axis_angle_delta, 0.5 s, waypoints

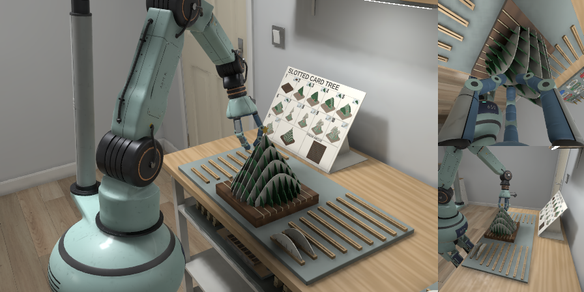R 391 128 180, 3 -35 -94, 7 -94 35, 19, tips 0 -18 147, 15 9 147, -15 8 147. Base. Camera -313 -957 797, 43 79 -43, 86 -50 -5

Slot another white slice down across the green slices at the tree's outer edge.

position: -7.0 -5.6 3.6; rotation: 0.23 0.07 0.97 20.1; gripper: 2.0; thumb: 0.0 0.0 0.0; index: 0.0 0.0 0.0; middle: -0.1 0.0 0.0
base: 0.0 0.1 0.1
